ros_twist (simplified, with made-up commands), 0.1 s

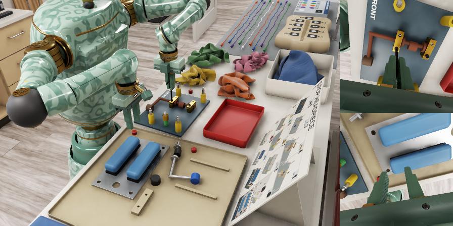R 382 -215 131, 1 1 -100, -6 -100 -1, 30. L 380 64 114, -1 1 -100, 100 -4 -1, 4. Base. Camera 881 -894 737, -39 72 -57, 90 44 -6

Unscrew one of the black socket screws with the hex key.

right_twist: {linear: {x: 0.000, y: 0.000, z: 0.000}, angular: {x: 0.00, y: 0.00, z: 0.00}}
right_gripper: {position: 0.030}
left_twist: {linear: {x: 0.002, y: 0.001, z: 0.010}, angular: {x: 0.03, y: 0.02, z: 2.23}}
left_gripper: {position: 0.000}
cmd_vel: {linear: {x: 0.000, y: 0.000}, angular: {z: 0.00}}
